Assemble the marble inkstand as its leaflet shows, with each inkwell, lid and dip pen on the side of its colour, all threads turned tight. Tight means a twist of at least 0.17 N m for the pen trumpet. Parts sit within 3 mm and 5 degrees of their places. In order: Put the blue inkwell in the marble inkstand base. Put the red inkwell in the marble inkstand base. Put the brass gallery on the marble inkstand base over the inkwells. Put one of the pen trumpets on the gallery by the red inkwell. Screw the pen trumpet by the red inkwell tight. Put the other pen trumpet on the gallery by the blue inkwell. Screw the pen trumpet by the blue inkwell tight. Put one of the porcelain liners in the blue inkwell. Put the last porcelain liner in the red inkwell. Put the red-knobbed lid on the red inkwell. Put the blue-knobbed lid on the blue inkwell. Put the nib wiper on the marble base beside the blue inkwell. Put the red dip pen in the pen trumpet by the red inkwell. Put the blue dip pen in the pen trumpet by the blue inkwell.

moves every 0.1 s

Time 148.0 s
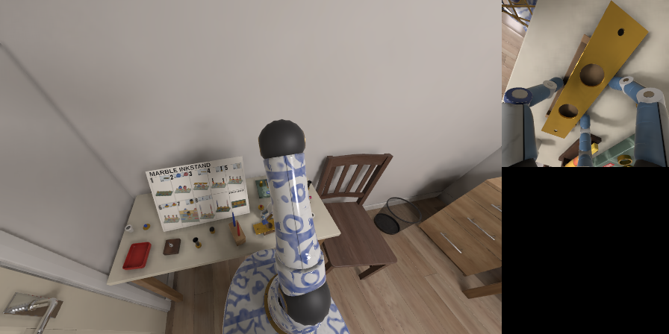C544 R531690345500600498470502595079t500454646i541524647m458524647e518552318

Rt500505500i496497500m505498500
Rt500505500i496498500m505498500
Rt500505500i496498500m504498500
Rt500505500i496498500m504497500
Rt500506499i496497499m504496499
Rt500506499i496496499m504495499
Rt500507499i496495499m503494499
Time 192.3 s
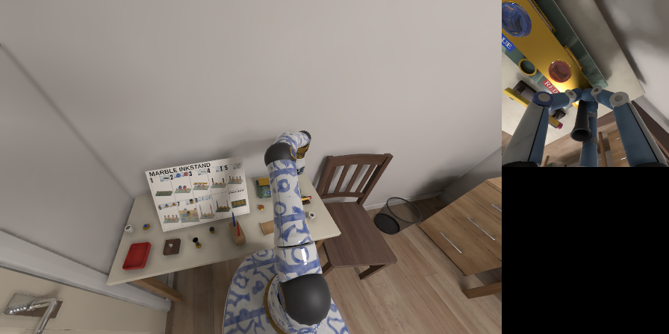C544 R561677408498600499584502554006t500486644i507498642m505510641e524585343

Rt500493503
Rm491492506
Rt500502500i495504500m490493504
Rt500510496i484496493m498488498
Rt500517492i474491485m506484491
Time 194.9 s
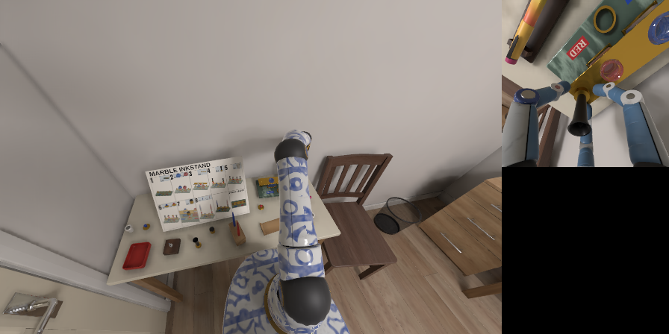C544 R562677408498600499458500591038t500466646i520511646m480513646e532580342

Rt500509500i503503501m495499501
Rt500508500m495499502
Ri503503501
Rt500499500i497498501m502499501
Ri496497500m504499500
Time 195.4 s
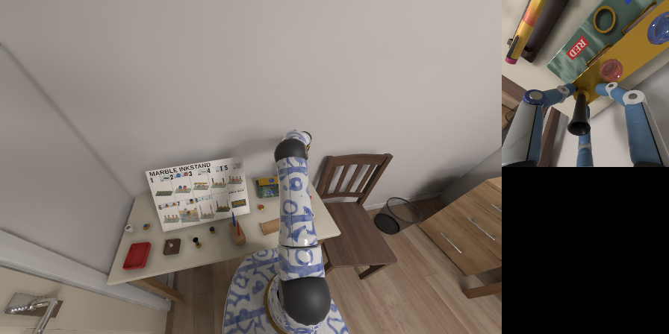C544 R562677408498600499458500591036t500474647i522513647m477511647e531580342

Rt500497500m505499500
Ri495497500m506498500
Ri495497500m505498500
Rm504498500
Ri495497500m505498500
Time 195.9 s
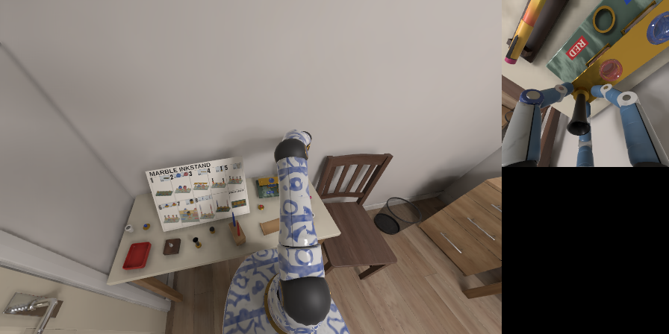C544 R562677408498600499458500591029t500471647i516509647m483510647e532580342

Ri495497500m504498500
Rm504498500
Ri495497500m499500500
Rt500504499i496498498m504497498
Rt500512496i487492492m514492492
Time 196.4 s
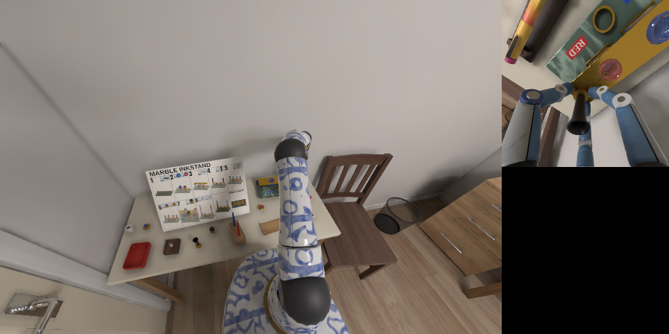C544 R562677408498600499458500591023t500471647i511507647m485508647e532580342

Rt500519492i479488484m523487485
Rt500518492i476486482m525486483
R501500499500504500500i477487483m523486484
R501500499500515500500i479487484
R501500499500524500500m519485485
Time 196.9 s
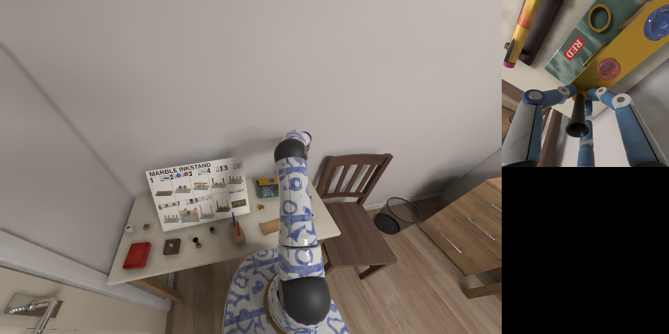C544 R562677408498600499467500594015t500477645i508506645m491509645e531580341

R501500499499528499500m518484486
R501499499499524499500
R501499498500514500500m515481487
hold
Ri478489485m512480488
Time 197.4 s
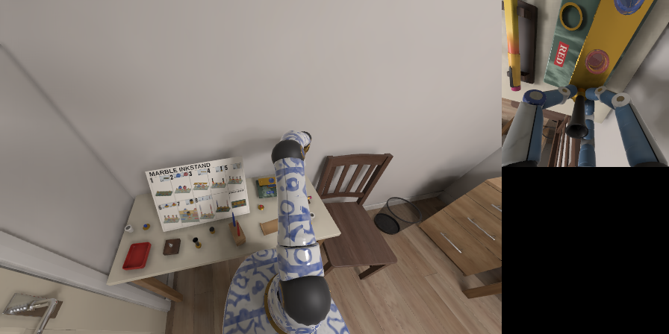C544 R562677408498600499498501600014t500477645i509504645m494510644e529581342

hold
R500499498500505500500i478490485m511478488
R500499498500515500500
R500499498500524500500m511477487
R501499497499528499500t501518492i478491485m512476486
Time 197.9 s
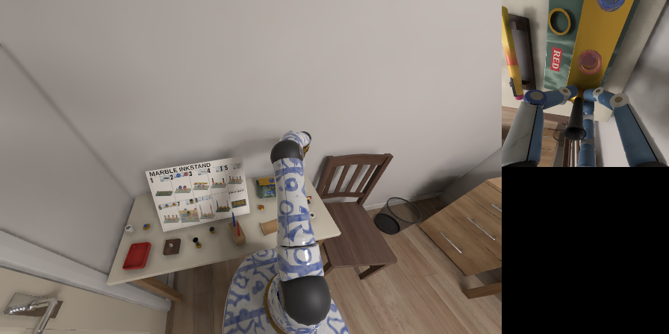C544 R561677408498600499511501599010t500478644i506502644m494510644e529582342

R502499497499524499500i481493488m513476486
R502499498500514500500i483495489
Rt501516493m512476486
Rt501515493i483498490m512476486
Ri483494488m519486485
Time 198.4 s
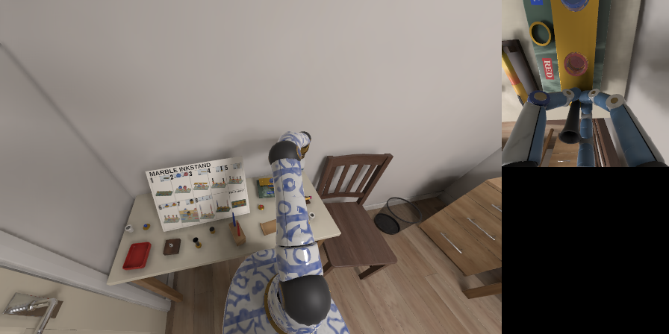C544 R561678408498600499538502592002t500486642i500496640m494505644e528583342

Rt500510496i485495490m519487486
R503499497500505500500t500505498i490498495m514489490e496502501
R503500497499519499500t500499501i494501498m507491495
R503501498499530499500t500496502i498504501m502493498
R502501498500534499500t500495505i507509506m496496503
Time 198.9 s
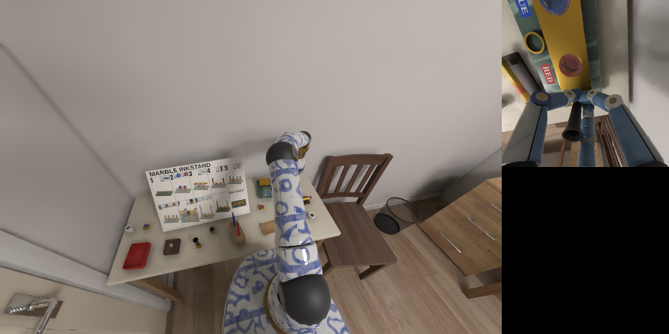C544 R562677408498600499559502581001t500487642i500495641m499507644e525584343

R502501498500530500500t500496505m497496503
R501501498500517500500t500493503m498494502
Rt500505498i494501499m502490497
Rt500507497i490500497m503489496
Rt500509497i489499496m504489495
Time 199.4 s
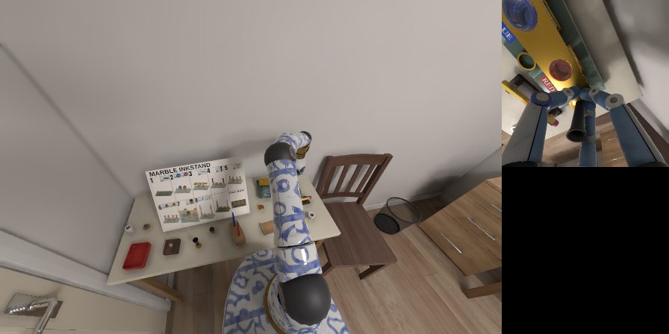C544 R562677408499600499579502561004t500484646i504496644m501508645e524584343

Rt500507497i490500495m505488494
Rt500507497i489499495m506488494
R500500500t500508496i488498494m507487493
Rt500509496i487498493m508486492
Rt500509495i487497492m509487491
Ri486497491m510486490
Rt500510494i485497490
Rt500500501i503508503m494496502
Rt500499501
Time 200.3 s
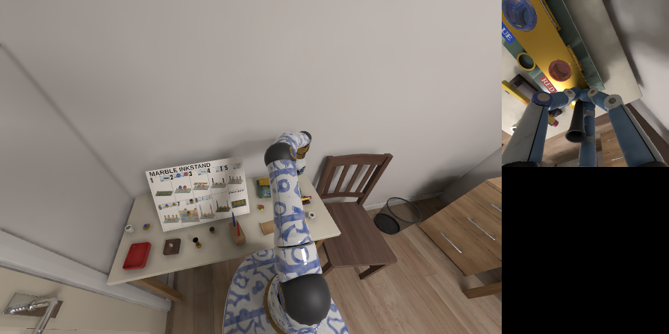C544 R562677408498600499579502561003t500484646i503496644m501508645e524585343

Rm493496502
Rt500502500i503507502
Ri502507502
hold
Rt500503500i502506501
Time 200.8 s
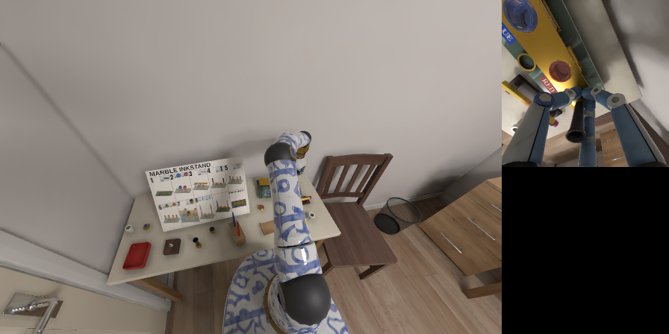C544 R562677408498600499579502561005t500486646i507499646m500509645e524585343

Rt500503500m494495501
Rt500502500i503506500m492497501
R501498499t500495500i508509500m482505501
R502496500t500489500i512511500m474508501
R502494501t500485500i515511500m467511501
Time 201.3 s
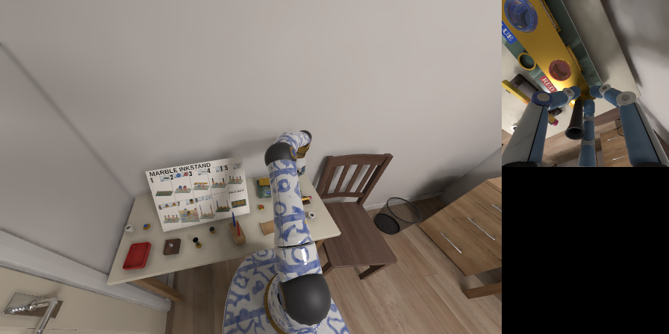C544 R562676408499600499579502561023t500481646i517509646m486513645e524584343

R502495502m470509501
R501495503i506504501m488502501
R501496502m502498501
R500497501m508496501
Ri499500500
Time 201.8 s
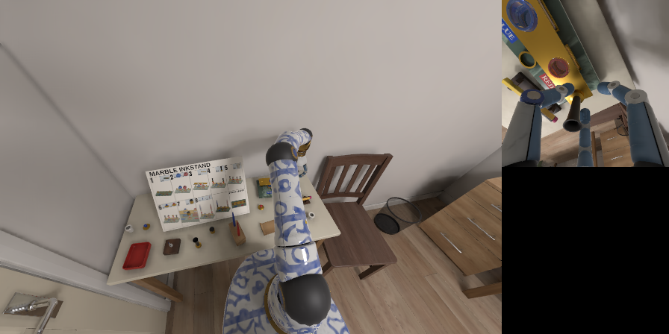C544 R563674409498600499579502561044t500472646i526515647m472516646e525584343

Rm505498500
hold
Rm502499500
hold
R501500498
R502500495
R502499493501500500500
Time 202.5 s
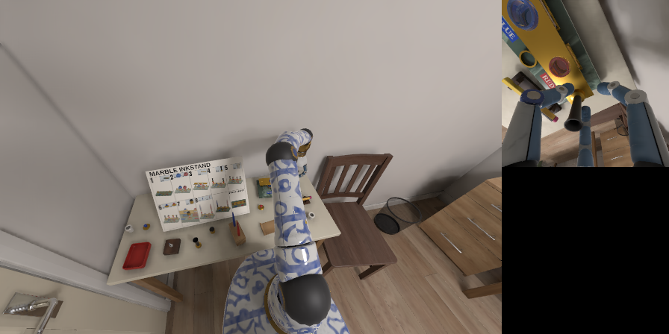C544 R563674409498600499579502561041t500472646i525515647m476514646e525584343

R502499492
R502500492
R502500493
R502500495500486500500
R501500498500464499500
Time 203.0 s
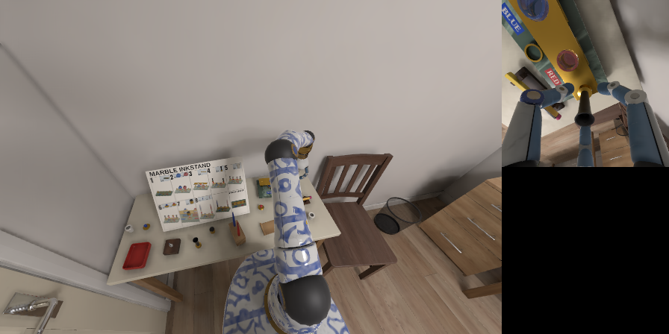C544 R564674405498600500574501567041t500472646i525515647m476514646e525580341

R501501499500449499500
R500500500500445500500e510494497
R501500500500445500500
R500500500500445500500
R500500500500459500500
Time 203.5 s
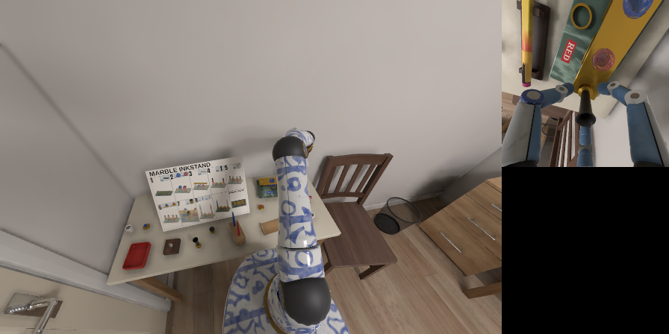C544 R564674405499600500486500599041t500472646i525515647m476514646e530576340

R500500500500480500500
hold
hold
R500500500i499499499
R500503500t500502500i498499499m501499500
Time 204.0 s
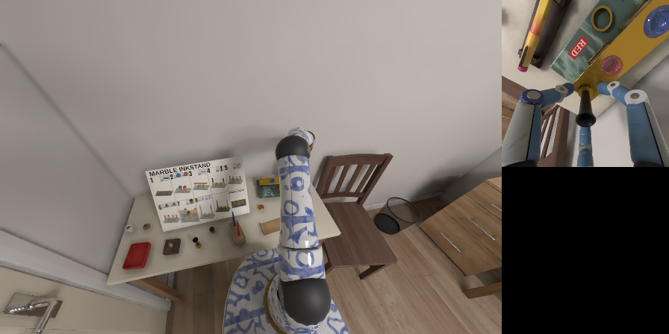C544 R564674405499600500469499595041t500472646i525514647m476514646e532576339

R500505500t500505498i493495497m506496498
R499506501500500501500t500501500i499499500m501499500
R499505501t500502499i498498499m503499499
R500504500t500509497i490494496m511494496
Rt500500501i501501501m499501501
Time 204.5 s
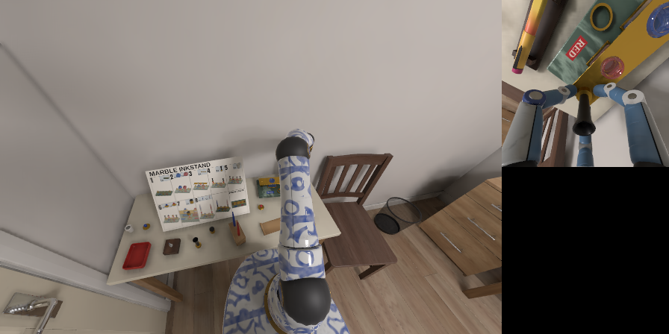C544 R564677405498600500469499595030t500477645i520511645m480511645e532577340

R500501500t500505499i493496498m507496498
Rt500509496i488493494m512493494
Rt500511495i486492493
Rt500496502i506504503m494503503
Rt500498502i503502503m498501502
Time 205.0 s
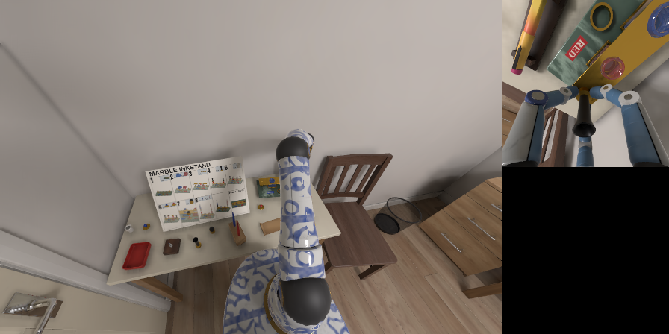C544 R564677405498600500469499595023t500479645i516509644m484509645e532577340

Rt500506498i493496498m508496497
Rt500514494i482490490m518490490
Rt500516492i480488487m520488487
R500500500500501500500i482490489m518489489
R500500500500509500500m518490489
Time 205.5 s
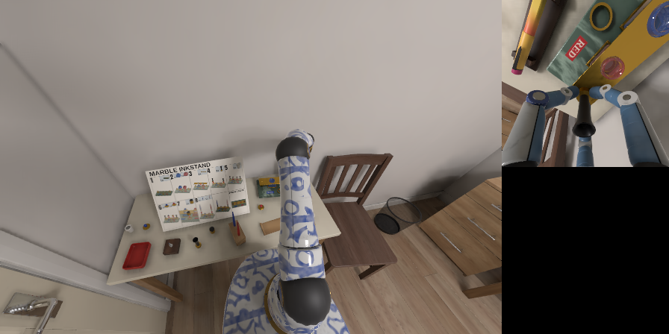C544 R564677405498600500470499595019t500481645i514507644m486508644e532577340

R500499500500517500500i483491490
R500499500500520500500m518489489
R500499500500520500500t500511495i485494492m514490491
R500499500500513500500t500509496i486497493m510490493
Rt500511495i483497492m511488492
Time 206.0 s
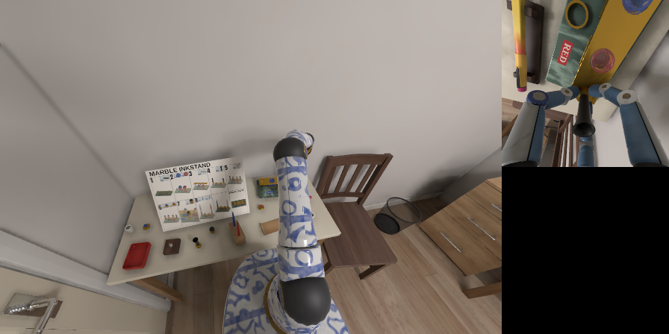C544 R564677405498600500500500600019t500481645i516505644m488510644e530578341

Rt500513494i480496490m513486490
Rt500514493i479496489m514485489
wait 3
R500499499i479496489m513484489
hold
hold
R500499499500495500500t500507497i489497495m508492495e498500501
R500499499500489500500t500499500i500499500m501500500e500499500
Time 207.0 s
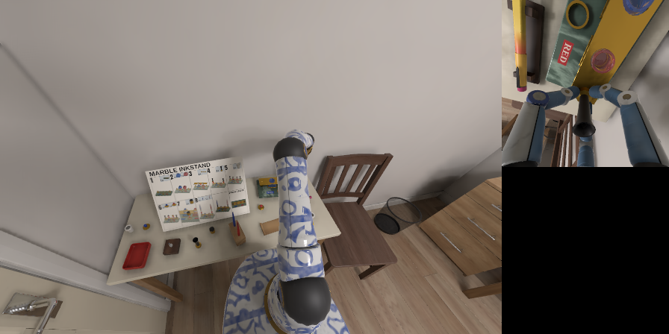C544 R564677405498600500496500600018t500481644i515507644m487510644e530578341

R500499499500484500500i501500500m500501500
R501499500500482500500t500498500i501501500m499501500
R500499500500482500500t500498500i501501500
R500500500500482500500m499500500
R500500500500485500500i501500499m499500499
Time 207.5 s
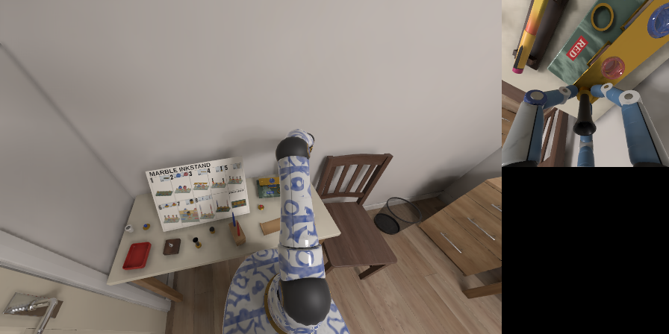C544 R564677405498600500469499595024t500478645i517508645m485511645e532577340

R500500500500489500500
Rt500501500
Ri502501500m498501500
R500500500500500500500t500500501i502502501m497501501
Rt500499500i502502501
Rt500499500m498501501
Rt500498500i501501501m498501501
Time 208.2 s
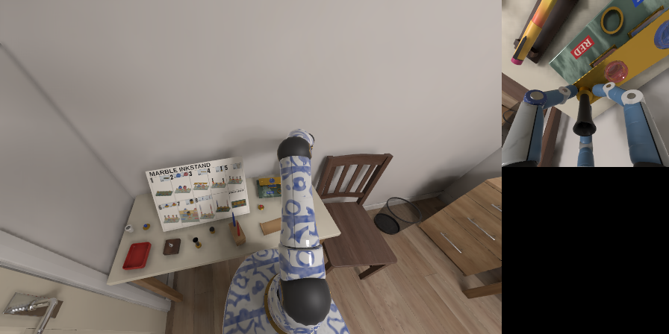C544 R564677405498600500456499590028t500478645i520510645m482512645e533577340

R500499500500498500500t500498501i502502501m497501501
R500498500500488500500t500497501i502502501m497500501
R501498500500478500500t500498501i502502501m497500501
R501499500500471500500t500498501
R500499500500468500500i501501501e504498499
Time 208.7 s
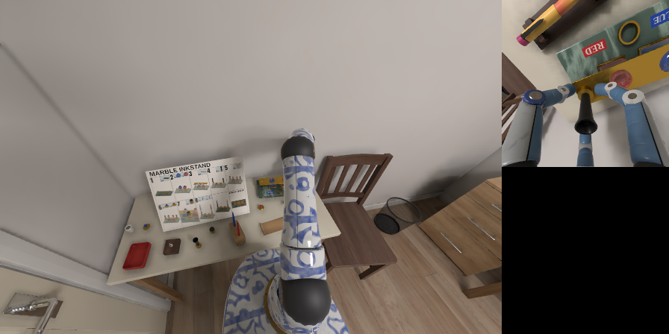C544 R564677405498600500428499570035t500474646i522512646m479513646e535576340

R500499500501471500500
R500499500501477500500
R500500500500486500500
R500500500
hold
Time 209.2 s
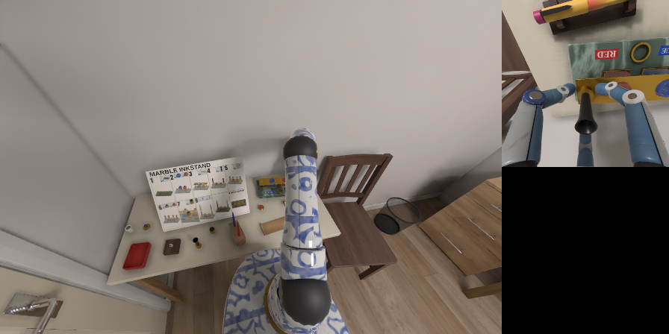C544 R564677405498600500412498547036t500474647i523513647m478513646e537576339

hold
R499500500
R498500500
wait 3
Rt500505500i495498500m503498501
hold
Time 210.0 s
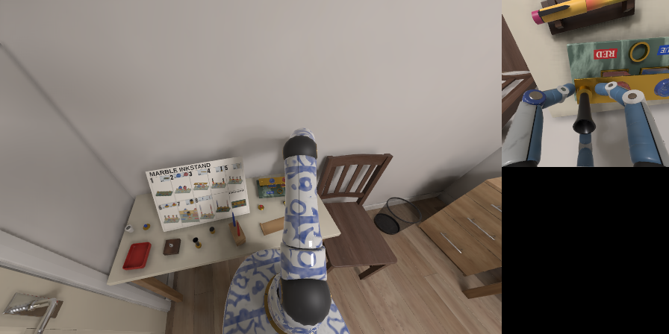C544 R563677405498600500412498547035t500475647i522512647m479513646e537576339

Rt500505500i495497500m504498500
Rt500505500i495497500m505497500
Rt500501500i495497500m505497500
Ri495497500m505497500
Rt500499499i499500499m505497499
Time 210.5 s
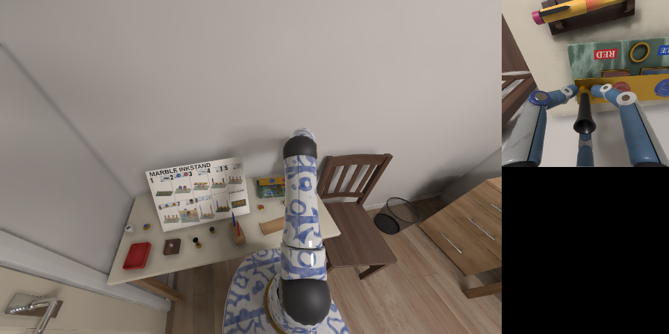C544 R563677405498600500412498547023t500479647i516509648m485509647e537576339

Rm503498499
Rt500509496i489494494m509495495
Rt500516494i482490490m516491491
R500500500500505500500t500514495m515492492
R500499500500514500500t500514494i481489490m517491490
R500499500500521500500t500514494
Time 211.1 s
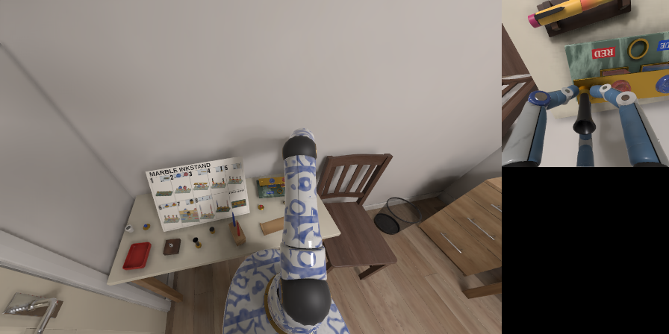C544 R563677405498600500416498555019t500480646i515508646m487508646e536576339

R500500500500523500500i481491490m516490490
R500500500500519500500m515489490
hold
R499500500500503500500t500514494i478492489m514486490
Rt500516492i476491486m516484488
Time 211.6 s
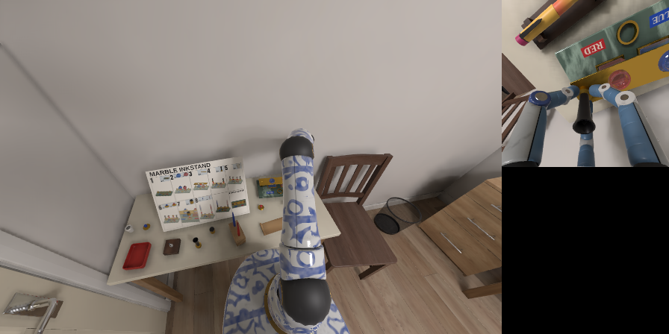C544 R563677405498600500433499574018t500481646i516506647m489510646e534576340

Rt500518491i474490484m518483486
R500500500500506500500t500519490i473490484m519482485
R500500500500517500500m518482485
R500500500500519500500
R500500499500511500500
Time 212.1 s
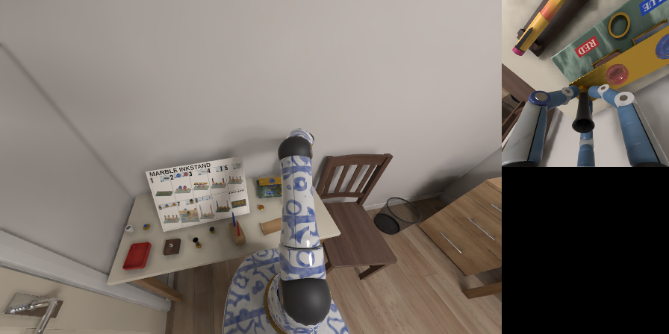C544 R563677405498600500445499583015t500481646i513506646m491509645e533576340

R500503499t500515493i482490488m516487488
Ri483488487m517487487
Rt500514493i482488487m518487487
R500503499t500512494i484489489m516488489
R500502499500499500500t500504498i495496495m505494495
R500502499500497500500t500494501i508503500m492502500
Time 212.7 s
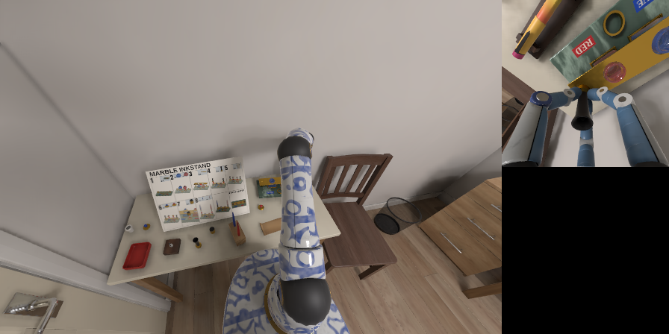C544 R563676406498600501449498586010t500485644i509507645m491508645e533576340

R501502499499495500500t500490502i513506502m487504502
R501501499499490500500t500488503i515506503m485505503
R501501499500485500500t500488503i509505502m491504502
R500500500501478500500t500495501
R500499500500470500500t500501500e504499499
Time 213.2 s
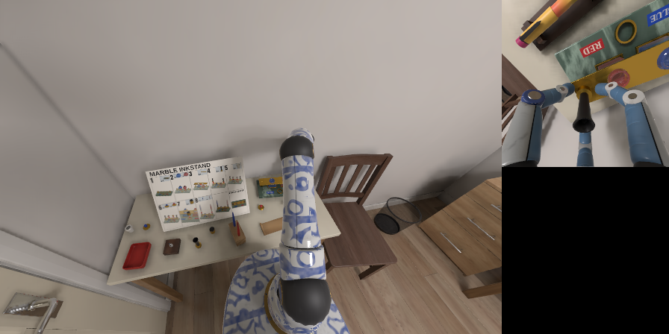C544 R563676405498600500431498572038t500472647i523513647m477513647e535576339

R500500500500464500500i499500500
R500500500500462500500m501500500
R501500500500464500500
R500500500500466500500
R500500500501471500500
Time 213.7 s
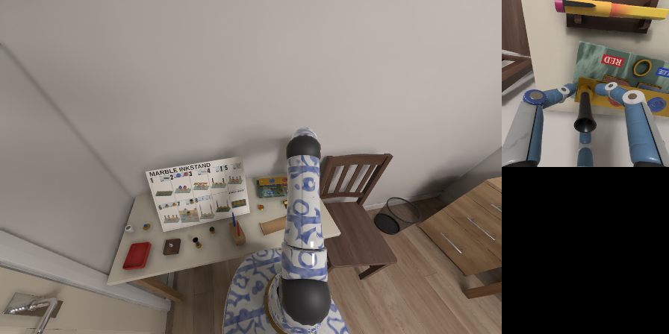C544 R563676405498600500401498515035t500475647i522513647m478513647e539575338

R500499500501480500500
R500499500500489500500
R500500500
R500500500500499500500
hold
